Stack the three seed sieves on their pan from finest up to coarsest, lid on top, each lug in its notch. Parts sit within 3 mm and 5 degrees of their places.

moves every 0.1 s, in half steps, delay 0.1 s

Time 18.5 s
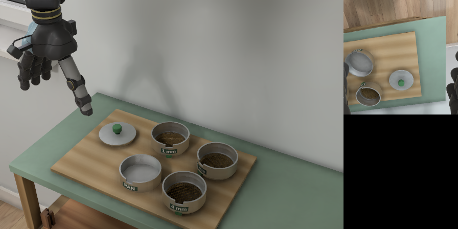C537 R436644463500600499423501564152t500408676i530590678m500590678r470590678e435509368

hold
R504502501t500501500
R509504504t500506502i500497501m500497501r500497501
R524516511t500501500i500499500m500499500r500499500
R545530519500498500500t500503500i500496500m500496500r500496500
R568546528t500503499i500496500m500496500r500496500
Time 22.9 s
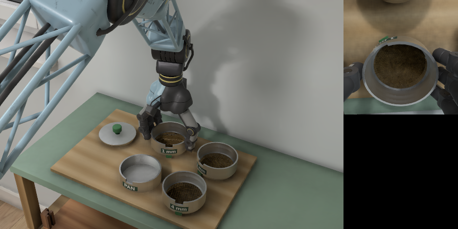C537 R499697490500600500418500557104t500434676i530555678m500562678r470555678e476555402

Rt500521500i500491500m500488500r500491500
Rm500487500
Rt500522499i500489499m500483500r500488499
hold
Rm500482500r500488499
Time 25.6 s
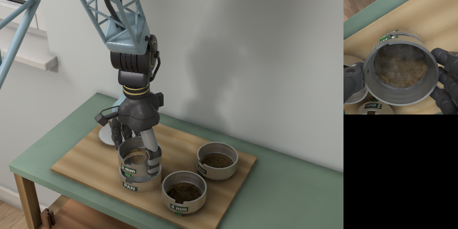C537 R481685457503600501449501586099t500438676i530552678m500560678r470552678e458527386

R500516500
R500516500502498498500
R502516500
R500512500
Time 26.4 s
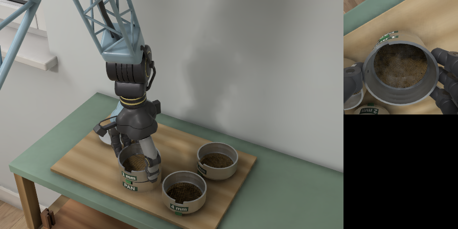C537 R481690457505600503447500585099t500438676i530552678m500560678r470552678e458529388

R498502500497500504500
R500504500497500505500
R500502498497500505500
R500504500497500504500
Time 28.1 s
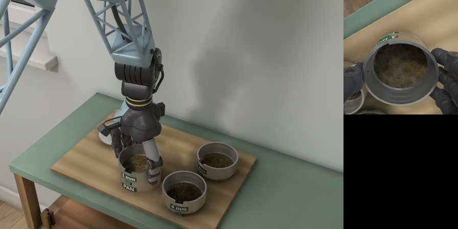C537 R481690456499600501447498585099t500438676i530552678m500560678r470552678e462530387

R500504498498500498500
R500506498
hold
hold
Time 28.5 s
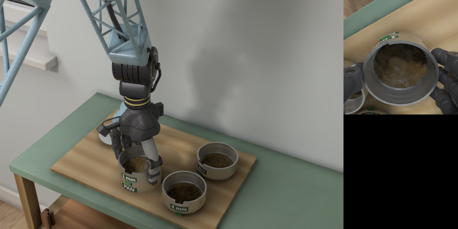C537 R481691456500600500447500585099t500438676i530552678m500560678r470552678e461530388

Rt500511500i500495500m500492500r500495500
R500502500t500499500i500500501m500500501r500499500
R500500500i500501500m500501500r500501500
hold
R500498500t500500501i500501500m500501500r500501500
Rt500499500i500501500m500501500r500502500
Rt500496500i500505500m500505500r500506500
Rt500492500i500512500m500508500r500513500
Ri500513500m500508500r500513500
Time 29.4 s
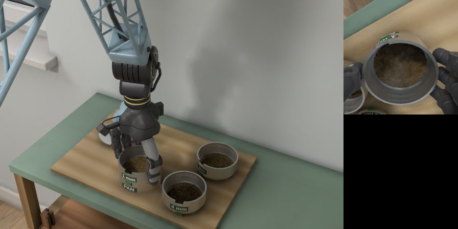C537 R481691456500600500447500585110t500432676i530558679m500566678r470559678e461530388

Rt500497500m500504500
Rt500501500m500500499
Rm500498500r500501500
Rm500498500
hold
R500498500t500497500i500502500m500501500r500502500
R500494500t500496500i500503500m500503500r500504500
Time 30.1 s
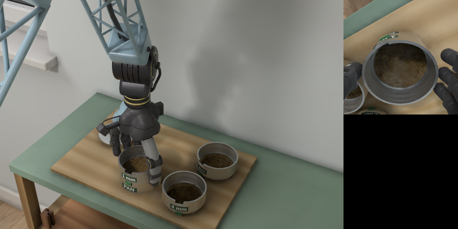C537 R481690456500600500447500585114t500431676i530568678m500568678r470567678e461530388

R500488500r500503500
R506472501
R518454504
R543444509
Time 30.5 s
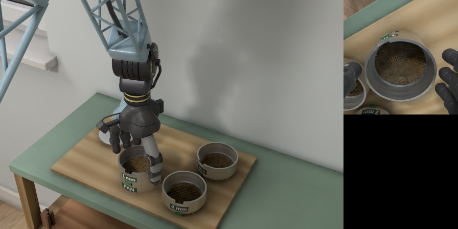C537 R482686457500600500447500585120t500427676i530570679m500571678r470570678e461527384

R570448517
R591462523
R601478523
R603496523
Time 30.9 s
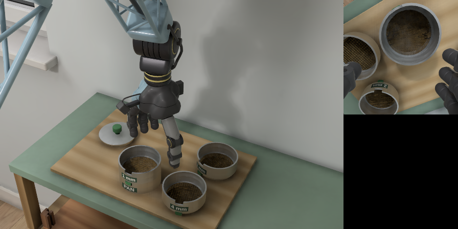C537 R498676460500600500447500585120t500427676i530570678m500571678r470570678e468529381

R603510525
R603526525
R597538524
R578542518
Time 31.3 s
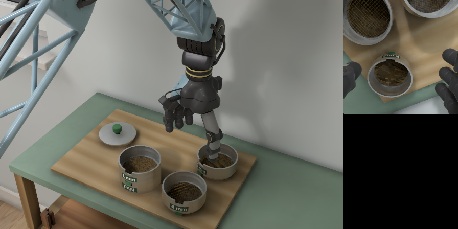C537 R520679465499600500447500585120t500427676i530570678m500571678r470570678e480541385

R554540513
R527526506
R510514500
hold
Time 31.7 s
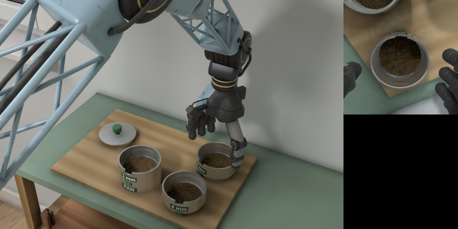C537 R530686468499600500447500585120t500427676i530570678m500571678r470570678e485548388

hold
hold
R500504500
R500508500
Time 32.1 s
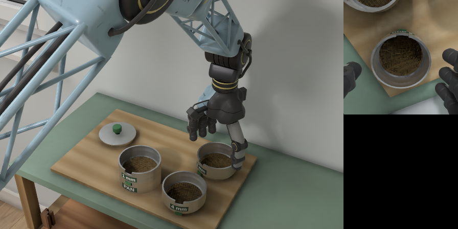C537 R530687468500600500447500585120t500427676i530570678m500571678r470570678e485548388

R500520500
R498532500
R498538500
R500536500t500503500i500499500m500499500r500499500
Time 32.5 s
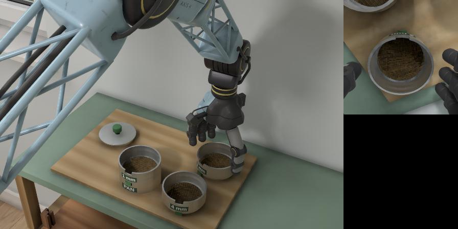C537 R530693468500600500447500585120t500427676i530570678m500571678r470570678e486551389

R500524500i500501500m500499500r500499500
R498514500t500509500i500497500m500496500r500496500
Rt500501500i500498500m500498500r500498500
Rt500504500m500498500r500498500
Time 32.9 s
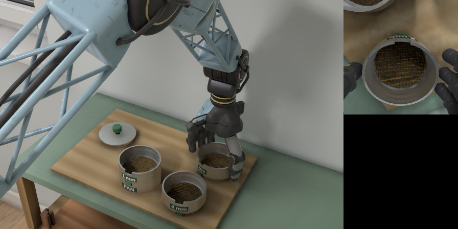C537 R530697468500600500447500585112t500433676i530569678m500568678r470568678e487553391

Rt500509501i500495501m500495501r500495501
Rt500499500i500498500m500497500r500497500
Rt500501500i500495500m500495500r500495500
Rt500494499i500494499m500493499r500493499
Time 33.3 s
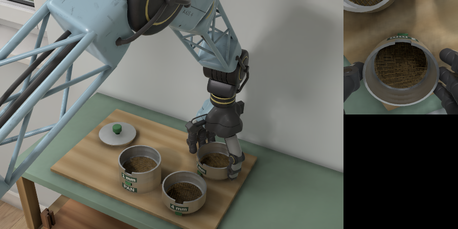C537 R530697468500600500447500585107t500434677i530565679m500565679r470564679e487553391

Ri500491499m500491499r500491499
Rt500499500i500501500m500500499r500500499
Rt500509500i500500501m500499500r500500501
Rt500521500i500493501m500493501r500493501
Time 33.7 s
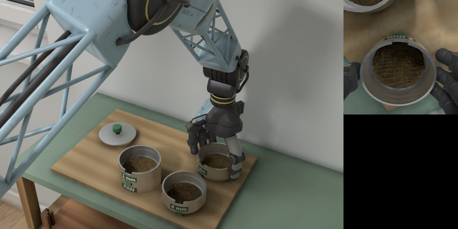C537 R530697468500600500447500585104t500433676i530562678m500560678r470560678e487553391

Rt500525499i500488500m500488501r500488501
R500500500m500487500
Rt500519498i500492499m500481499r500491499
Rr500491499
hold
Rt500520499i500494500
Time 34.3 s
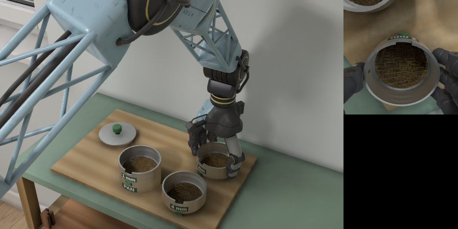C537 R530697468500600500447500585098t500439676i530554678m500560678r470553678e487553391

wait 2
R500494500
R500484500
R496462499
R486442497500496500500
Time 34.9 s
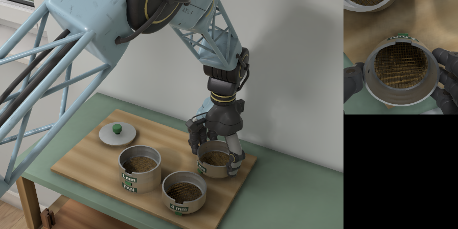C537 R530693468500600500447500585098t500439676i530554678m500560678r470553678e486551389

R465424491500490500500
R442418484500482500500
R422426480500476500500
R409444477498472502500
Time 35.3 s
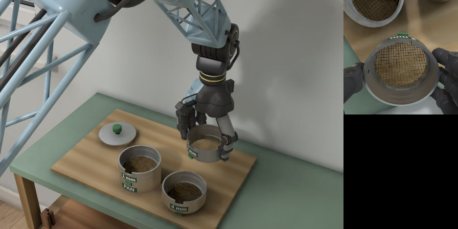C537 R518677465501600501437500578098t500439676i530554678m500560678r470553678e478537382

R403468476498470502500
R402488478498470500500
R402500478500470500500
R404504478500472502500
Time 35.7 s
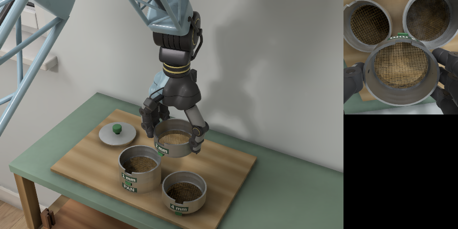C537 R497673460501600501421500561098t500439676i530554678m500560678r470553678e469528377

R413508478498474502500
R426510481500478502500
R451508488500486502500
R477504493500492502500
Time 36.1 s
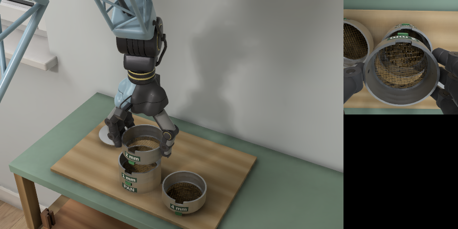C537 R482675456500600500412500548098t500439676i530554678m500560678r470553678e464524376

hold
R498500500
hold
hold
R502506500498502502500
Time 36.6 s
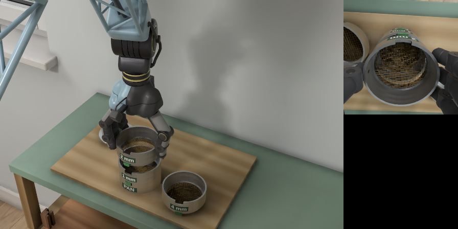C537 R481675456500600500412500547098t500439676i530554678m500560678r470553678e464524376

R502514500493502503500
R502518500493502505500
R502516500495502503500
R502514498
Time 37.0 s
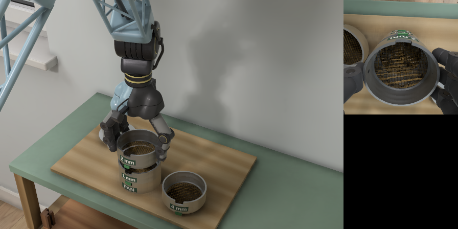C537 R481678456497600496412499548098t500439676i530554678m500560678r470553678e466527379

R498514498
R498514500
R500508500
R502504502
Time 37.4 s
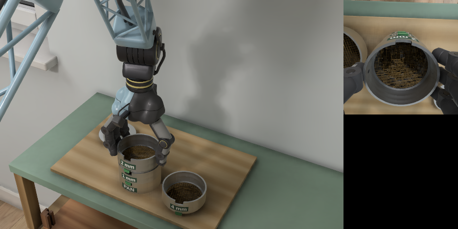C537 R481681456497600496412500548098t500439676i530554678m500560678r470553678e467529381

R501500504
R502500502502500498500
R502500500504500499500
R500502500507500497500
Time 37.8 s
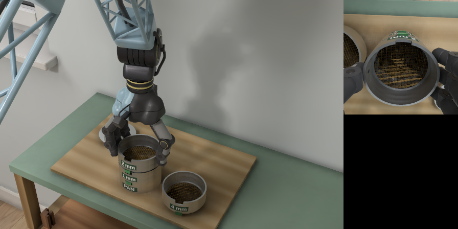C537 R481682457498600497412500548098t500439676i530554678m500560678r470553678e467529381

R500502500507500497500
R500502502
R500504500
hold
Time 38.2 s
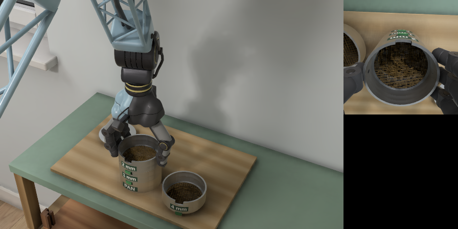C537 R481682457499600500412499548098t500439676i530554678m500560678r470553678e466528380

hold
Rt500511500i500497500m500491500r500496500
R500502500t500501500i500500501m500500501r500500501
R500500500t500499500i500501500m500501500r500501500
Ri500501500
R500500500t500499500m500501500r500501500
R500498500t500499500i500501500r500501500
Rt500495500i500505500m500505500r500506500
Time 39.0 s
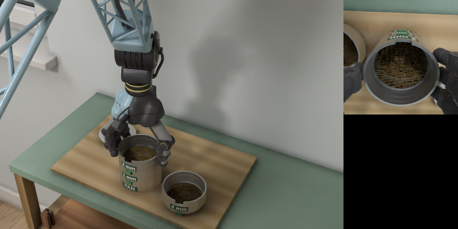C537 R481682457499600500412499548103t500437676i530555679m500563678r470555678e466528380

Rt500492500i500510500m500507500r500511500
Ri500511499r500511499
Rt500496500m500503500
Rt500499500m500499500
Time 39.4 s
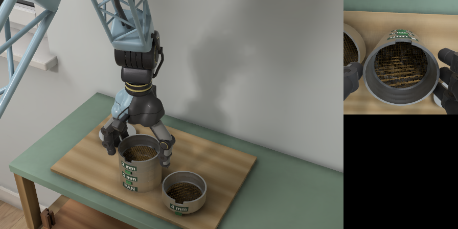C537 R481682457499600500412499548116t500430676i530566678m500569678r470566678e466528380

Rr500501500
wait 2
R500494500t500499500i500501500m500501500r500501500
R500484500t500496500i500504500m500503500r500504500
R505462497500496500500
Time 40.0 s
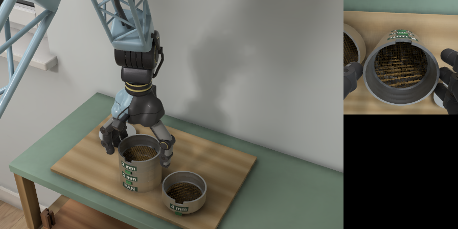C537 R481681457499600500412499548115t500430676i530567678m500568678r470568678e466527379

R512442492500488500500t500497500
R531428480500470500500r500501500
R550430467498450500500
R566448458498436500500
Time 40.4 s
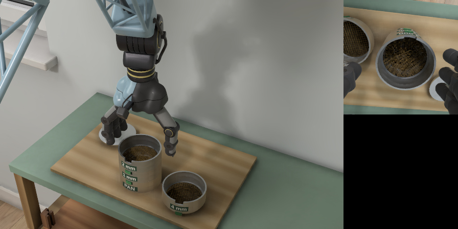C537 R486668454499600500406499533120t500427676i530571678m500571678r470571678e467521368

R572470456500428498500
R575504454500426498500
R571534453498428500500
R556562465498444500500
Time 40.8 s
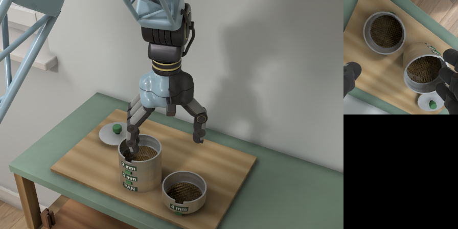C537 R501665444500600500402500480120t500427676i530571678m500571678r470571678e477523358

R540580476500462498500
R517582487500480498500
R505574495500492500500
R500550500
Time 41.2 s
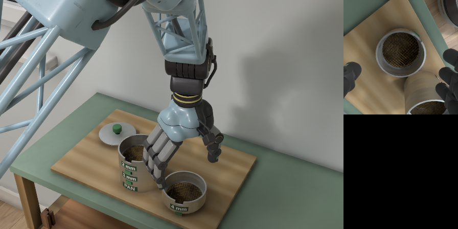C537 R508681439500600499410500456120t500427676i530571678m500571678r470571678e488532360

R498526500
R498510500
hold
hold
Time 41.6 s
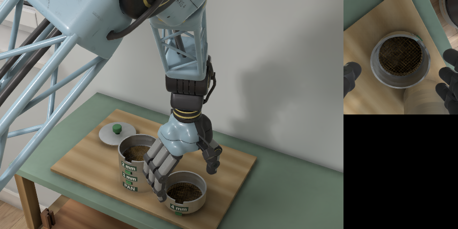C537 R508687439500600499410500456120t500427676i530571678m500571678r470571678e489534362

hold
R500502500
R500508500
R500522500
R500532500
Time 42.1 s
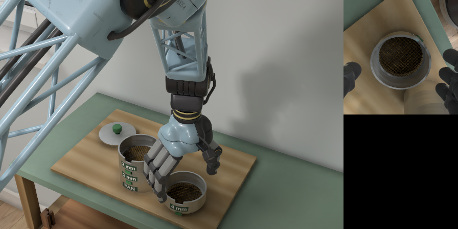C537 R508688439500600499410500456120t500427676i530571678m500571678r470571678e489535363

R500536500
R500534498t500503500i500498500m500498500r500498500
R500524498t500504500
R500514500t500509501i500495501m500495501r500495501
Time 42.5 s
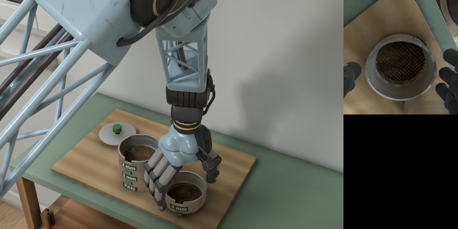C537 R509696439500600499410500456119t500428676i530570678m500570678r470570678e491539366

Rt500501500i500499500m500499500r500499500
Rt500505501i500496501m500496501r500496501
Rt500497500i500499500m500499500r500499500
Rt500501500i500496500m500496500r500496500
Rt500504499i500493499m500493499r500493499
Rt500508500i500491500m500491500r500491500
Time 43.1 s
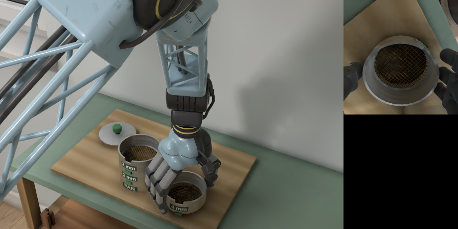C537 R509697439500600499410500456110t500432676i530565678m500565678r470565678e492539367

Rt500510500i500490500m500490500r500490500
Rt500502500i500495500m500501500r500495500
Rt500496500i500495500m500501500r500495500
Rt500504500i500498500m500495500r500498500
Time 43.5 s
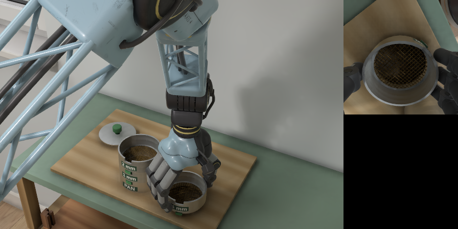C537 R509697439500600499410500456104t500435676i530555678m500562678r470555678e492539367

Rt500513500i500495500m500490500r500495500
Rt500521500i500492500m500487500r500492500
hold
Rt500522498i500489499m500483499r500488499
Rr500488499
Ri500489499m500482499
Rt500522499m500483500
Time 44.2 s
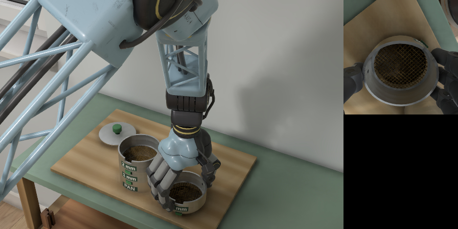C537 R509697439500600499410500456098t500438676i530552678m500560678r470553678e492539367

hold
R500492500
R500482500
R500458500
R500432500
R500414500
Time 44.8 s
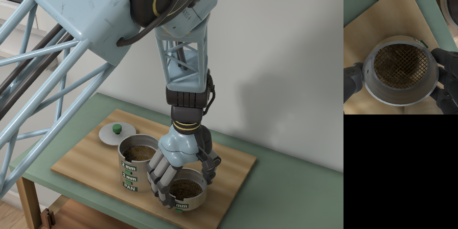C537 R509690439500600500410500456098t500438676i530552678m500560678r470553678e489534363

R498408500
R495410503500502500500
R488416508500504500500
R467440522500508500500
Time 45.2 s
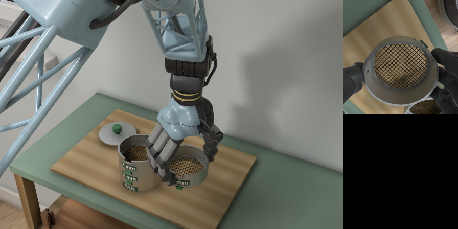C537 R508671440501600500410500457098t500438676i530552678m500560678r470553678e481525355

R446464536500514502500
R424486550498520502500
R415496554500522500500
R418506552500522500500
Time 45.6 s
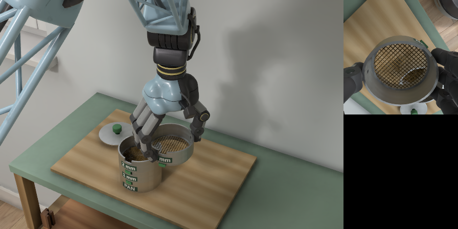C537 R495664448500600499405500468098t500438676i530552678m500560678r470553678e474522362

R430510545500520500500
R455512530500512500500
R474508515500506500500
R491502504
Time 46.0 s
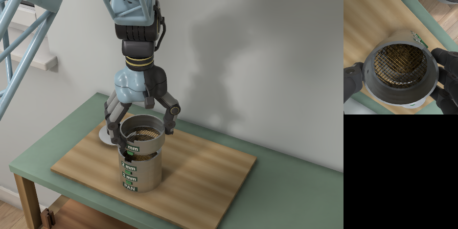C537 R482666456501600499402501480098t500438676i530552678m500560678r470553678e469523369

hold
hold
hold
R500506500498500500500
R500514502494498499500
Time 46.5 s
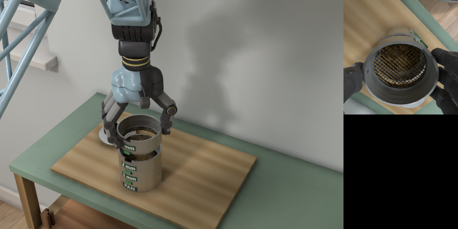C537 R481667457501600499402500480098t500438676i530552678m500560678r470553678e470524370

R500518502492498500500
R500516500
R500516498498500500500
R500514498
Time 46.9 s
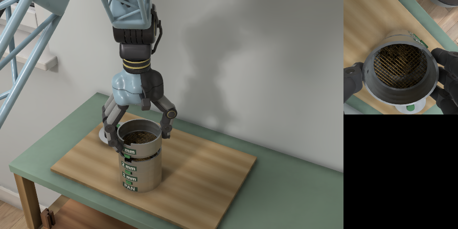C537 R481671457500600495402499479098t500438676i530552678m500560678r470553678e471527373

R498512500
R500508500
R500504502
hold
